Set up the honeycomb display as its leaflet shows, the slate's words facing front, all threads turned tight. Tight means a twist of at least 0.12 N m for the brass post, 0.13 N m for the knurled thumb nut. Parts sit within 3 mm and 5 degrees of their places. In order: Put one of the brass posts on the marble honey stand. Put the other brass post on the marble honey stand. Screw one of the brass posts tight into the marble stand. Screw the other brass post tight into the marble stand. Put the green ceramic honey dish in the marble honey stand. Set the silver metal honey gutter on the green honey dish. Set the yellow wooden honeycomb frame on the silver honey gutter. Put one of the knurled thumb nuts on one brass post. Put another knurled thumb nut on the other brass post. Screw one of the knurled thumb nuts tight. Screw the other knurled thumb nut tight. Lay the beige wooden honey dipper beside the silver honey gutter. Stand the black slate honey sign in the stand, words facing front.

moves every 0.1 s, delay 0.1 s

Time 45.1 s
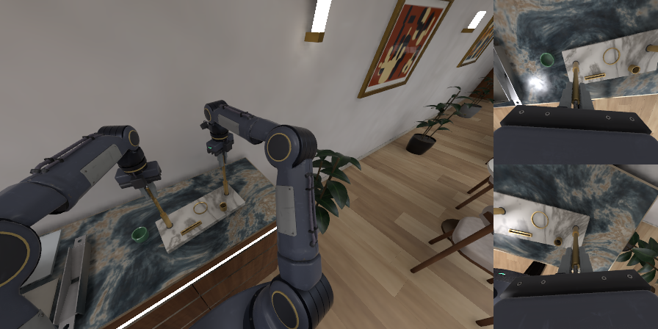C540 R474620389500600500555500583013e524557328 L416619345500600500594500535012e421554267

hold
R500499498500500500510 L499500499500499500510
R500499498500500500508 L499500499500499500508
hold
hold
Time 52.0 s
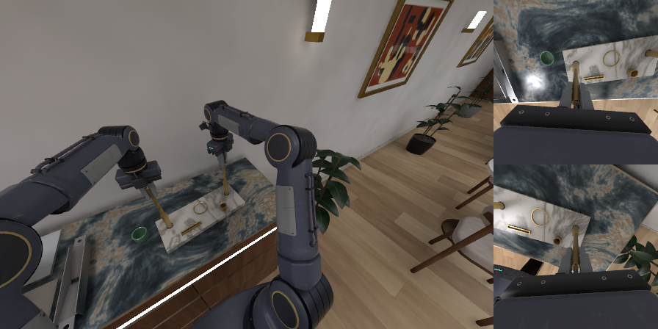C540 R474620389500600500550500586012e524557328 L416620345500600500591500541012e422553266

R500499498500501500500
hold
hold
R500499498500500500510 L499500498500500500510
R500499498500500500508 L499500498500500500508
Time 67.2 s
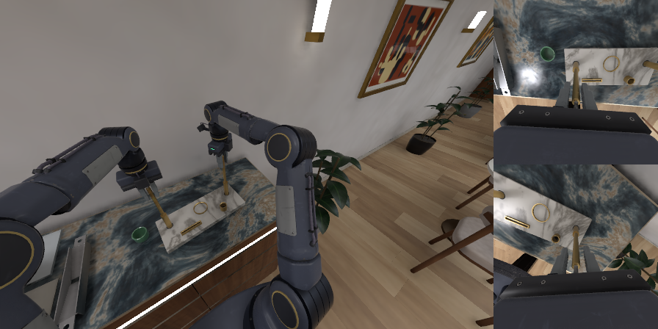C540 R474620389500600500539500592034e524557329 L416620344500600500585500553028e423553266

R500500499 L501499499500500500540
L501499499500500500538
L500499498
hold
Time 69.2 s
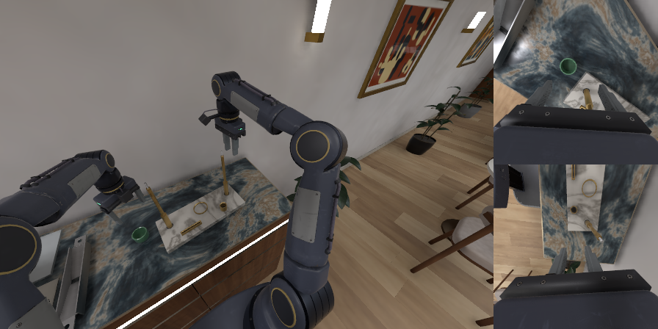C540 R485596379500600500431500573035e537550319 L392637341500600500536500593090e415558270

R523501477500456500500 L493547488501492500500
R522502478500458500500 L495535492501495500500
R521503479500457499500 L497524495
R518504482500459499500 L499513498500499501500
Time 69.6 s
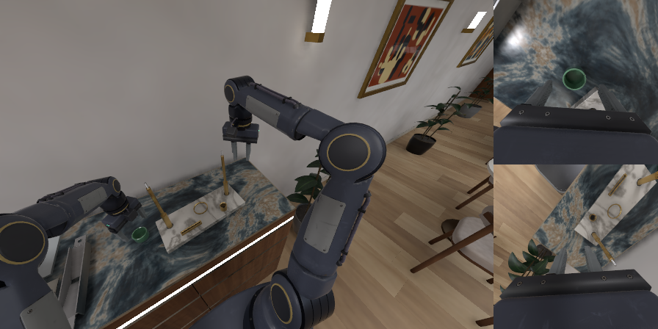C540 R496597369499600501400499509035e547547309 L388661337500600500523500597090e412563273

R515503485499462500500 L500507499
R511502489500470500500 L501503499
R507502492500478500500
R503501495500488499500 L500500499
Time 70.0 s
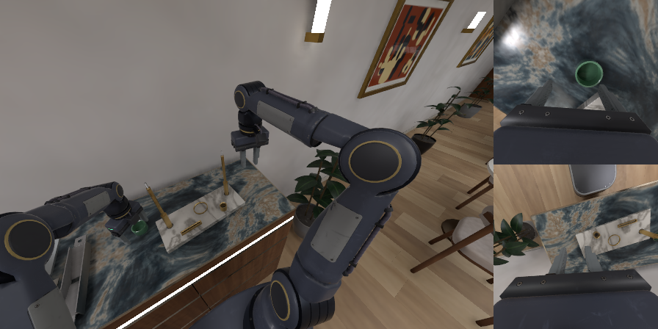C540 R502599363500600500410500457035e551545302 L388665336499600500522500598090e411564274

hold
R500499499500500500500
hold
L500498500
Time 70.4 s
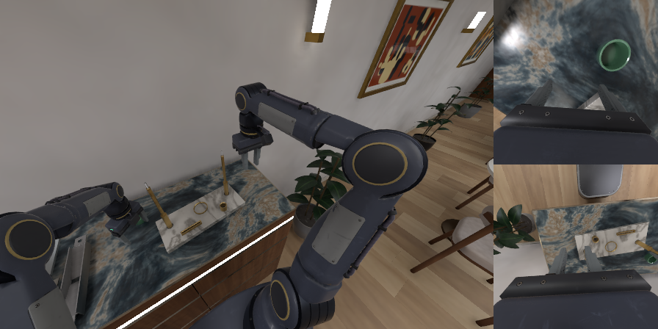C540 R503599362500600500415500448035e552544301 L388665336499600500522500597090e411564275

L496492507
L491487516e500509509
L485489524500500499500e497518516
L482494528
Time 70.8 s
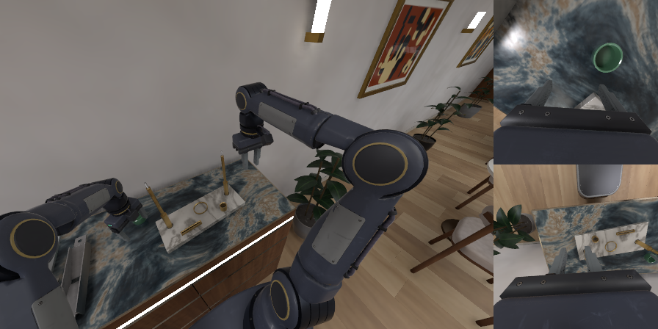C540 R503599362500600500415500448035e552544301 L386662340499600500522500597090e411566276

L486503521
L493510511
L497509503
L499505500
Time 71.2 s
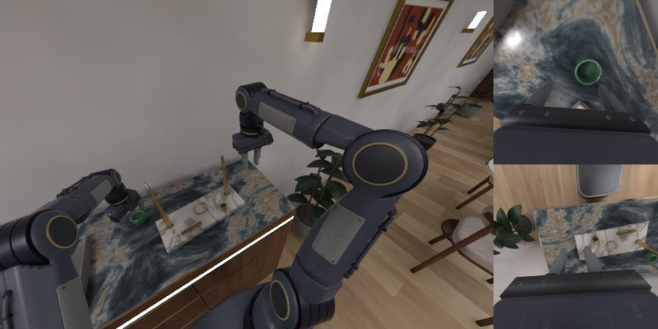C540 R503599362500600500415500448035e552544300 L381662349501600499522500597090e409574283

L500503499
hold
hold
hold
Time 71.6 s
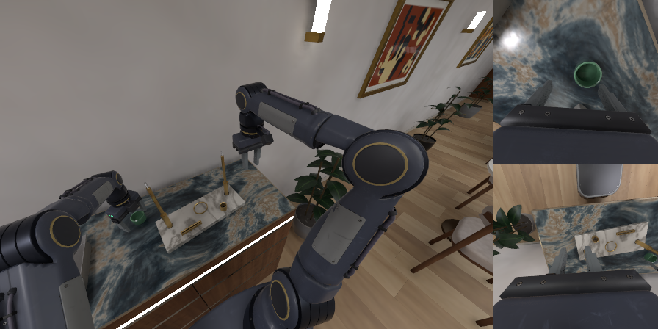C540 R503599362500600500415500448035e552544301 L380665349500600500522500597090e409575283

L495493508
L490489516
L490495516
L493504509
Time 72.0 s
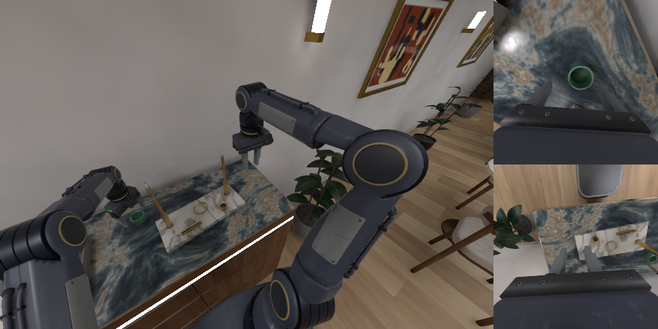C540 R503599362500600500415500448035e552544301 L377662354500600500522500597090e408578285

L497506504
L499504501
L500502499
L500501499
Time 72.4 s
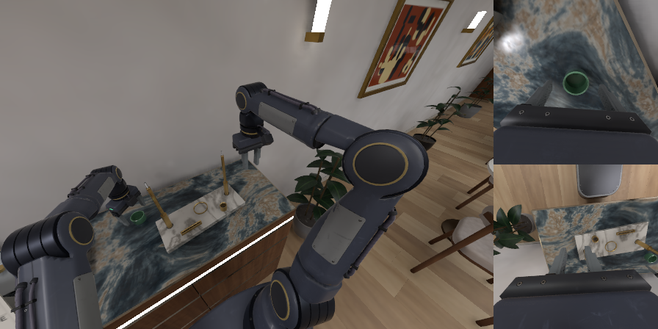C540 R503599362500600500415500448035e552544301 L376665356500600500522500597090e407583288

L500500499
hold
hold
L500507499
L500514499
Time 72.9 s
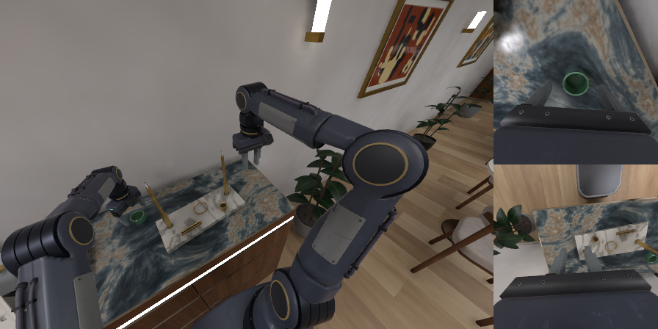C540 R503599362500600500415500448035e552544301 L376665356500600500522500597090e407583288

L500517499
L500515499
L501508499
L501502499
